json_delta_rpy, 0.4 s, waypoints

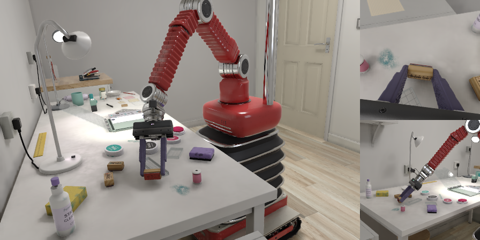R 672 356 788, 37 59 -71, 83 -55 -2, 51. Camera 948 1037 1177, -47 -83 -30, -86 51 -7

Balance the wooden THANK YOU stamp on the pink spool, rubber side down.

{"arm": {"position": {"x": -3.1, "y": 2.6, "z": 20.4}, "rotation": {"roll": -0.9, "pitch": 10.6, "yaw": -8.8}, "grip": 0.32}}
